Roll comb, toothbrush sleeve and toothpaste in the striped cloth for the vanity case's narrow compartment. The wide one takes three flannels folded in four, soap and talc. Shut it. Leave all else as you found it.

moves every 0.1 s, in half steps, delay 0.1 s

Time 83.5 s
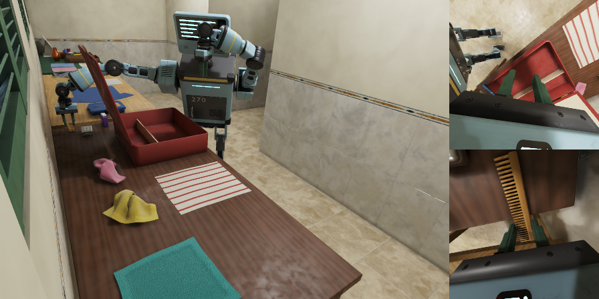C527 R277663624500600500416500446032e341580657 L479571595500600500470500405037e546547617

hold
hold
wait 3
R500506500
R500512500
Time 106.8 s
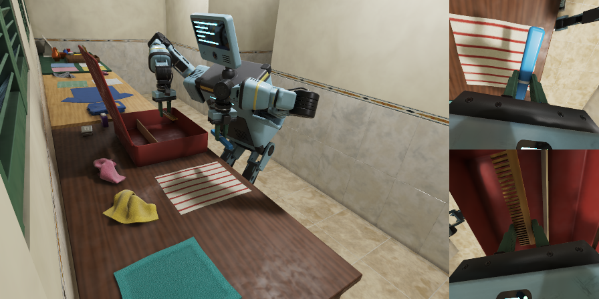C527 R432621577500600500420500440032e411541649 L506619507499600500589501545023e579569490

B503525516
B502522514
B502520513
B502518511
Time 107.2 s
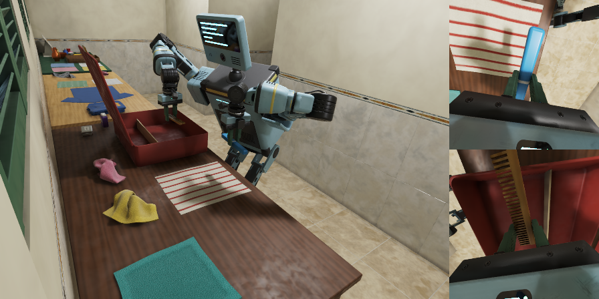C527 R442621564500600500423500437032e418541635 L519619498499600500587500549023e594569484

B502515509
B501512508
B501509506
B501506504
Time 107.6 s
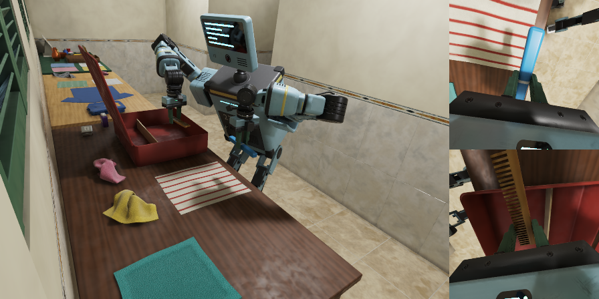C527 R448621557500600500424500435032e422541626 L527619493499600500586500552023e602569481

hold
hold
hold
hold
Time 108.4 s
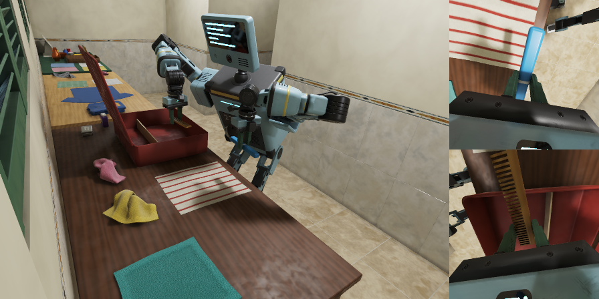C527 R448621556500600500425500434032e423541624 L528619492499600500585500552023e604569480

R488494504500502500500
R479490506500504500500
R470486511500506500500e500498526
R463482515500508500500e501496533
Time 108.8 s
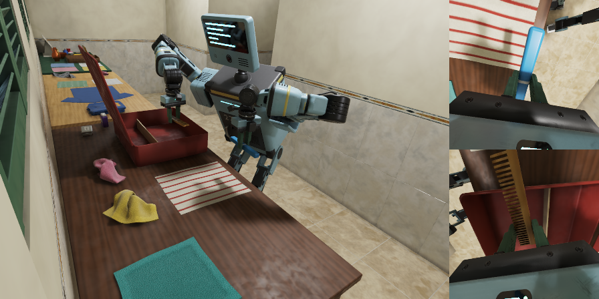C527 R445620557501600500423501436032e423542626 L528619492499600500585500552023e604569480

R457478517499510498500e499498537
R452476521499512498500e498498542
R449474526500512500500e501500546
R446472531498512501500e503500549
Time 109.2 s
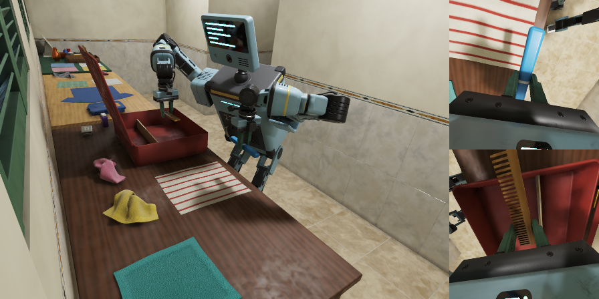C527 R435615562502600499419501442032e423541635 L528619492499600500585500552023e604569480

R442470537498514501500e504502553
R440468541500516500500e506502555
R441470548499516498500e508504555
R442470552499516498500e509506559
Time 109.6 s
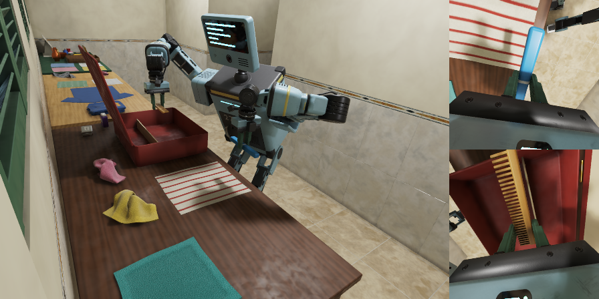C527 R423608570502600498413501451032e423542646 L528619492499600500585500552023e604569480

R443474557500516500500e509510559
R444478561498514501500e511512558
R445480565498514501500e512516560
R449486567499516498500e511520558
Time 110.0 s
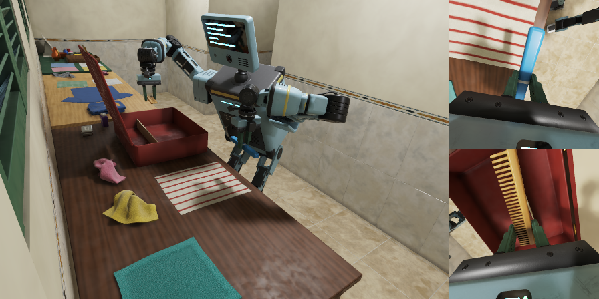C527 R411603583502600495408500461032e426544659 L528619492499600500585500552023e604569480

R451494570499516498500e509528559
R457502571498512501500e507536559
R462510567498508501500e501546556
R467520561497506500500e493562552
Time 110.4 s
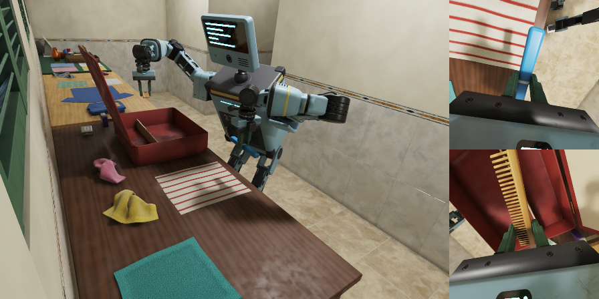C527 R401602599502600493404500471032e428551673 L528619492499600500585500552023e604569480

R473528550e482578545
R481532536497500500500e472594533
R488532523497496500500e470598520
R493528511500494500500e467596504
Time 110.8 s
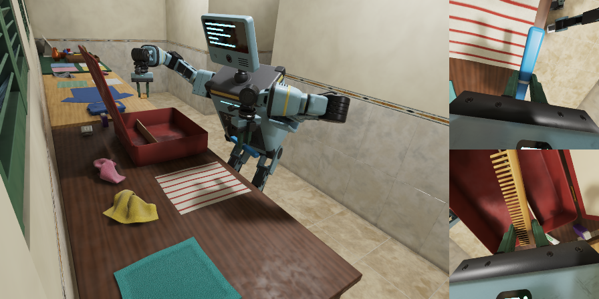C527 R396608609503599490404500472032e424568683 L528619492499600500585501552023e604569480

R495522504500494500500e472580494
R497518500500494500500e480558491
R499514498500494500500e487542493
R500514497500494500500e491530495
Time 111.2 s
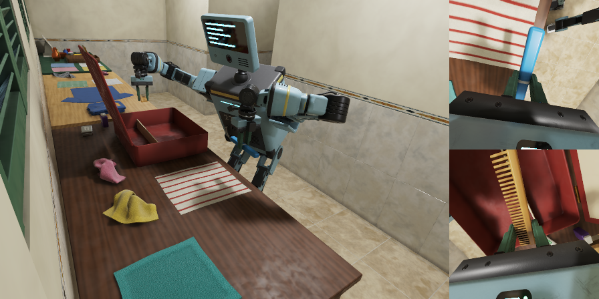C527 R395613609504599490405500468032e419585683 L528619492499600500585500552023e604569480

R501516494499492498500e493522495
R501516492497490500500e493520498
R501516489497488500500e492518493
R503514485497488500500e492512491
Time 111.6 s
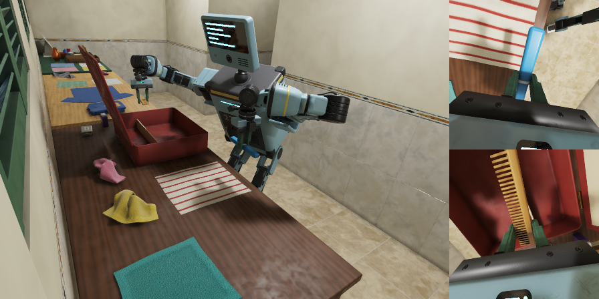C527 R395616608505599489408500462032e417591681 L528619492499600500585500552023e604569480

R503516482499488498500e490512488
R505514481499486498500e490512485
R505512478497484500500
R505510478497484500500
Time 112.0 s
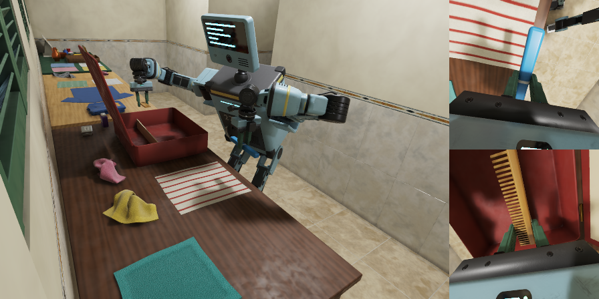C527 R396619604507599488412501452032e415593679 L528619492499600500585500552023e604569480

R505506475497484500500e485512479
R505504475499484498500e488502479 Le501498502
R505502475499484498500e489496480 Le501498502
R507498477499482498500e488498479
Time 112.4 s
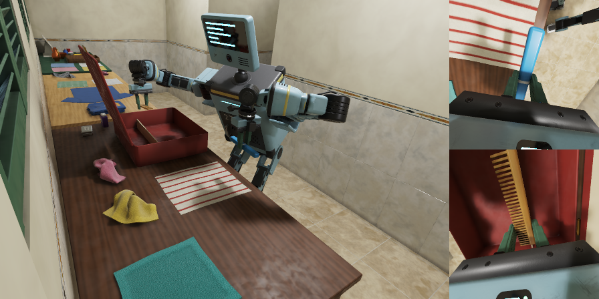C527 R397621599509599488418500442032e412596675 L528619492499600500585500552023e604569480

R507496477497484500500e488496479
R505498478498486501500e491494482 Le501496502
R505498481500488500500e491496482
R505494483499490498500e493494485 Le499508498
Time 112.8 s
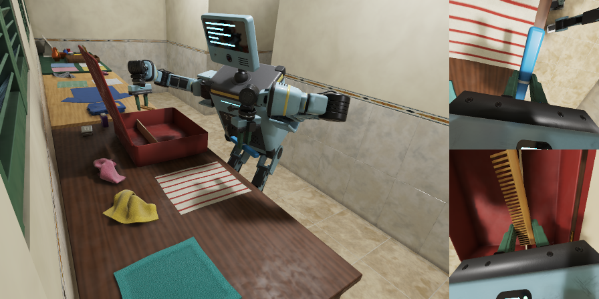C527 R398620594511599488426500433032e410595671 L528619492499600500585500552023e604568480

R503494487499490498500e496492488
R504494489499492498500e497496490
R504496492500494500500e495498491
R502498493500494500500e499498493
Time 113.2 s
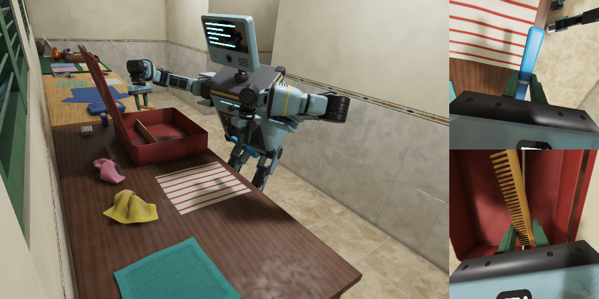C527 R399619591512598488430500428032e409594668 L528619492499600500585500552023e604569480

R501498494e501498494
Re500498497
hold
R500498500
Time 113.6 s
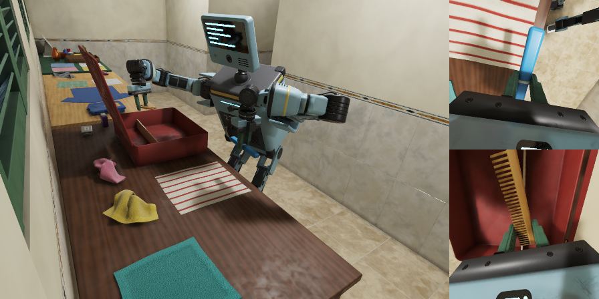C527 R399619590513599488432500427032e408593666 L528619492499600500585500552023e604569480

hold
hold
R516500479500496500500
R534502459500494500500
R549502440500494500500
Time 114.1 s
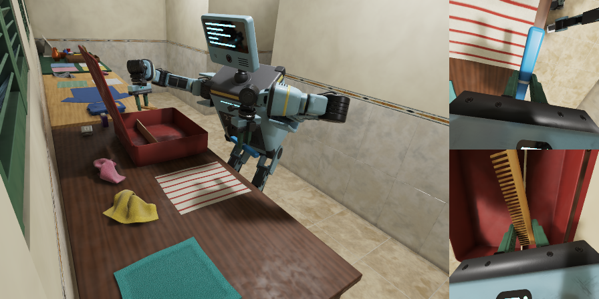C527 R402619587513599488433500426032e408593665 L528619492499600500585500552023e604569480

R557502431499492498500
R562502424499492498500e481490433
R562504424499494498500e483488429
R563506426500496500500e488490422
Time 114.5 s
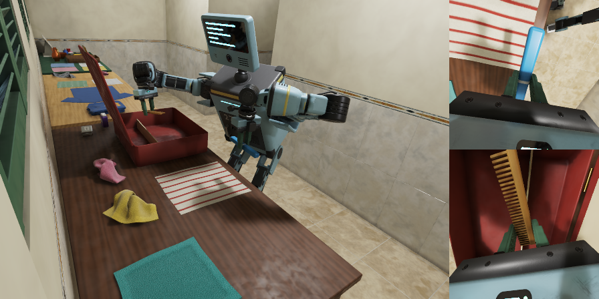C527 R414619572514598489437500422032e404592652 L528619492499600500585500552023e604569480

R562506427500496500500e491492422
R562504424
R562506424
R563508426
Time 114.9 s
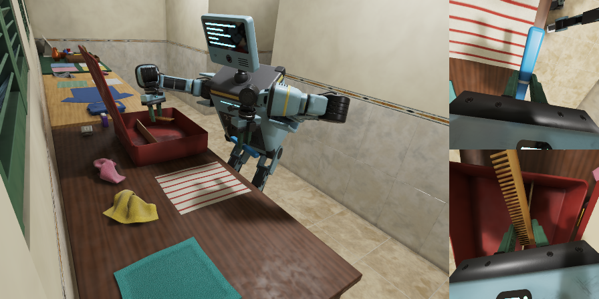C527 R427620555514599490439500421032e401590634 L528619492500600500585500552023e604569480

R562508427
R562508427
R563508426500502500500
R563510426501504502500
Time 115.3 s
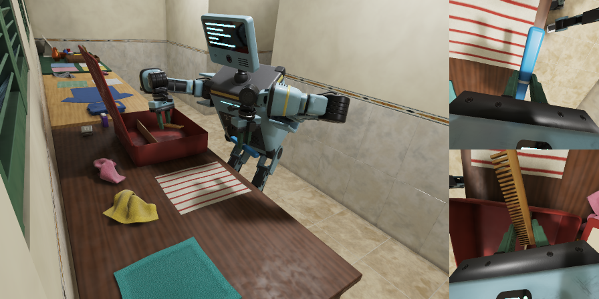C527 R440622538513599490439500421032e403589615 L528619492500600500585500552023e604569480

R562512427503504503500
R562514427501504504500
R562516427501506504500e545488419
R560518428503508503500
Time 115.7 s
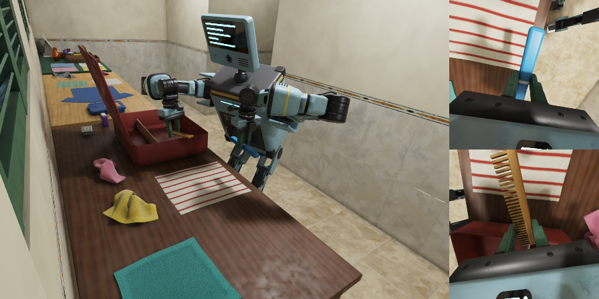C527 R453625522510599491436500423032e411588595 L528619492500600500585500552023e604569480

R560522428503508503500
R560532431504510505500
R554536433504512505500
R542538448504514505500
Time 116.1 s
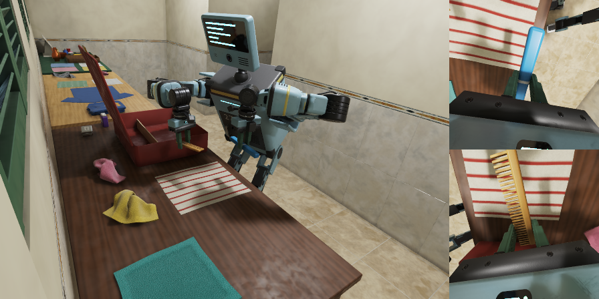C527 R466631506507600494431500428032e423587578 L528619492500600500585500552023e604569480

R533536461503512503500e542494463
R528534467503510503500e544454472 Le500504500
R528542467503512503500e559430471
R528556467504516505500e573436466
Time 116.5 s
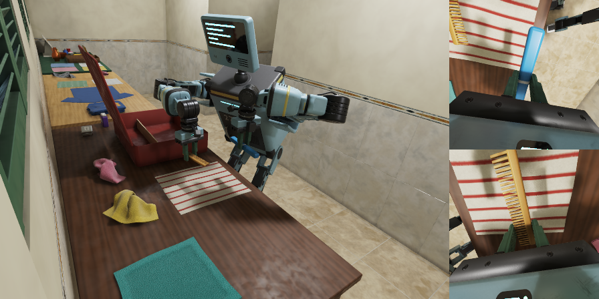C527 R473639497503600496424500434032e434584568 L528619492500600500585500552023e604569480

R521572472505518503500e575464465
R512576483503516503500e560484472
R502572496501510502500e537498483
R498560501501506502500e526506487
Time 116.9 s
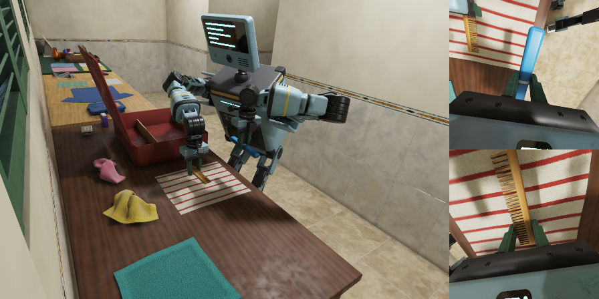C527 R477654492500600499417500444032e449575561 L528619492499600500585500552023e604569480

R500540500501504502500e514512491
R501520502e505508496
Re503500497
hold
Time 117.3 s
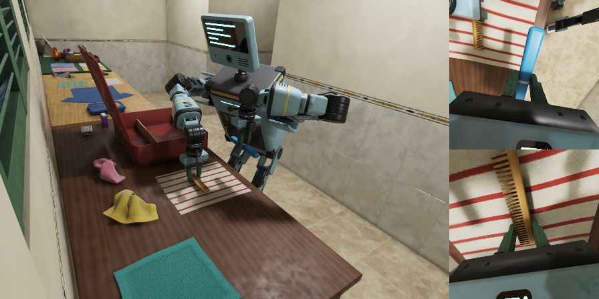C527 R477662492500600500416500446032e452577558 L528619492499600500585500552023e604569480

hold
R500500500500500500518
hold
hold
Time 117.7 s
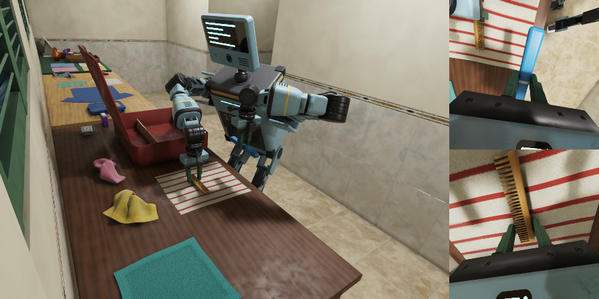C527 R477661492500600500416500446045e453577558 L528619492499600500585500552023e604569480

hold
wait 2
R497474503499496498500
R494444505497492497500
R486418514493486495500
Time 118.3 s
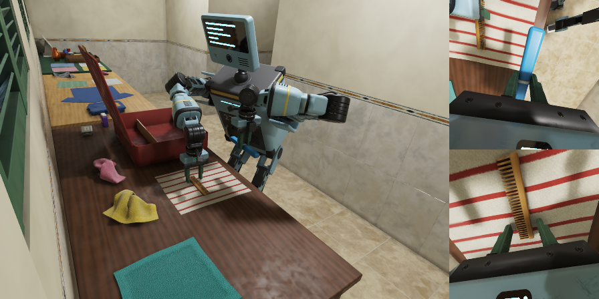C527 R476659492500600499416500445050e452575559 L528619492499600500585500552023e604569480

R477406526492484493500
R467406539492484493500
R459414548495484494500
R453422556495484494500
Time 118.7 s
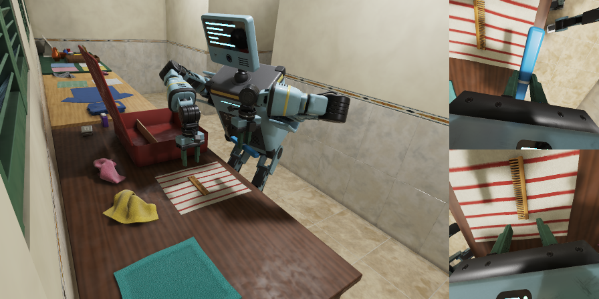C527 R472640498505600494423500436050e443563569 L528619492499600500585500552023e604569480

R448432563495484494500
R441448571496486495500
R436464577497488497500
R435480581499492498500
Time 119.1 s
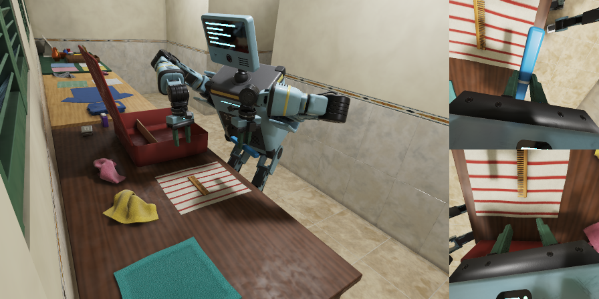C527 R461625512510599491431500428050e429555587 L528619492499600500585500552023e604569480

R432490584499492498500e439510593
R430494585500494497500e439526596
R432496584500494497500e442540593 L496500498
R432496584e447548597 L484502490
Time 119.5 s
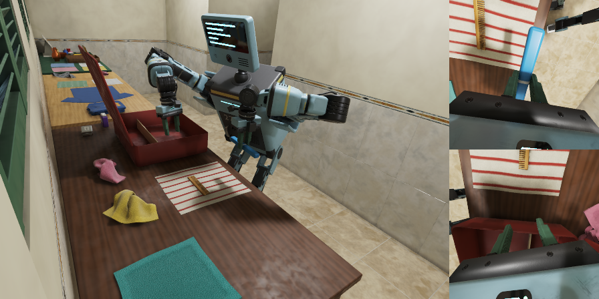C527 R447622530512599490435500424050e416556608 L528619492499600500585500552023e604569480

R432496584500496500500e456554595 L468506480
R432496584500496500500e466552595 L452514472
R432498584500496500500e475554593 L439518467500498500500
R430498585500496500500e485550592 L437522466
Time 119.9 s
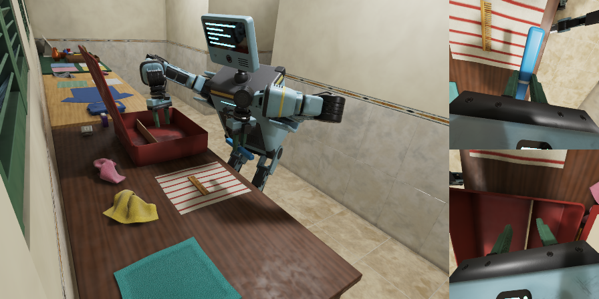C527 R433622549513599489438500422050e407568629 L521620489500600500585500552023e598569479

R430498585502496499500e492550592 L436526469
R432496584500496500500e500546582 L436530475497498500500
R430500585e507542585 L436534478
R433500585501498502500e512536575 L438538481
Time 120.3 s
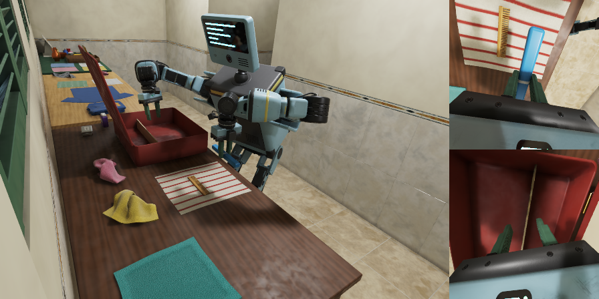C527 R418621568514598489441500420050e405579650 L507626482500600500585500553023e584570477

R432500584501496502500 L440542487
R432500584 L442546495
R432502584502496499500 L444548501
R429504584 L451546509
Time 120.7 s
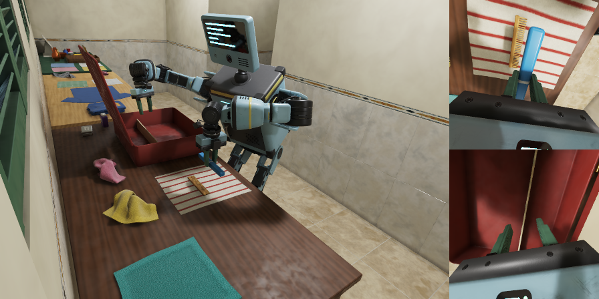C527 R403621587514598490442500418050e409587666 L494635480501600500585500553023e570574477

R430506582501498502500 L459542513
R430506585501498502500 L469534512
R432508584501496502500 L478526510
R432510584 L489514506
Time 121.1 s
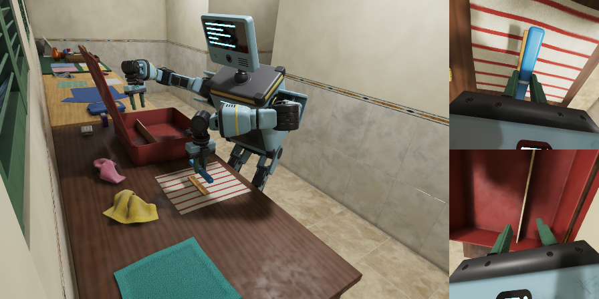C527 R388622606515598490444500417050e413593676 L484644482500600500584500553023e561579478

R432512584
R434514584 L500500500
R434518584501498502500
R439534580
